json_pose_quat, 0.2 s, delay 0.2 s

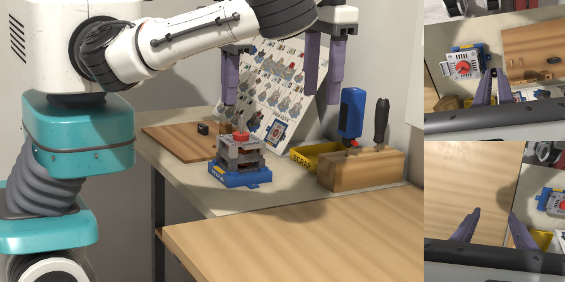R 438 -273 267, 0 0 -100, 0 100 0, 64. L 429 96 167, 0 1 -100, -1 100 1, 13. Base. Camera -267 -1302 575, 40 86 -31, 91 -42 2
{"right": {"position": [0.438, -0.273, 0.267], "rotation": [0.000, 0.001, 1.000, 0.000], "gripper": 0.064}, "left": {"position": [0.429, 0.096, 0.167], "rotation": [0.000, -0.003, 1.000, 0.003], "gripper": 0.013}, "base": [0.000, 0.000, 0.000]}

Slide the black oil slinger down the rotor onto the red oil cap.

{"right": {"position": [0.438, -0.273, 0.268], "rotation": [0.001, 0.001, 1.000, 0.000]}, "left": {"position": [0.420, 0.016, 0.185], "rotation": [0.001, -0.003, 1.000, 0.000], "gripper": 0.000}}
